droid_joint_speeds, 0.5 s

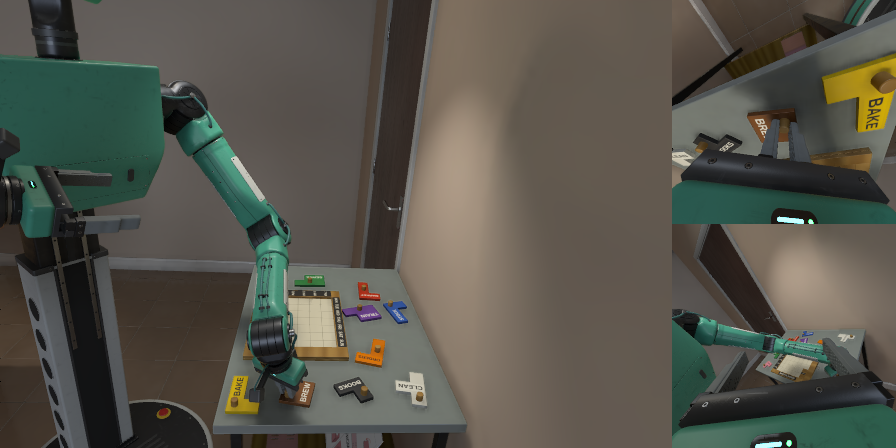R joints 16 19 -1 137 -88 82 -9, 411 -88 518, 11 98 -17, 94 -16 -30, 110. L joints 32 19 -59 78 25 -100 144, 535 183 30, -6 35 -93, -99 -14 1, 14. Torso joints 809. Base. Camera 1020 -366 727, -54 77 -36, 80 60 7

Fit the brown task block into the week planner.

[0.00, 0.00, 0.00, 0.00, 0.00, 0.00, 0.00, 0.00, 0.02, 0.09, 0.04, 0.26, 0.04, -0.17, -0.06, 1.00, 0.000, 0.000, 0.000, 0.000]
